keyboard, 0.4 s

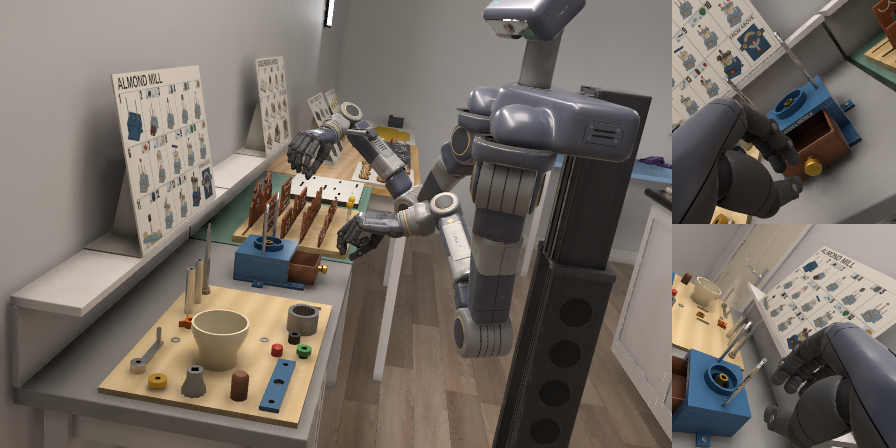R -31 333 1506, -27 85 -45, -39 -53 -75, 20, tips 15 30 124, 21 64 125, 4 64 125, -12 65 122, -28 67 109. L 90 465 1326, -47 88 6, 88 47 -10, 9, tips 15 -35 124, 23 -58 125, 6 -59 125, -10 -40 66, -21 -39 59. Base. Camera 549, 4 29 96, 99 -13 0

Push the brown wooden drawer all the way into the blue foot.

L> a11 f20 w1 z2
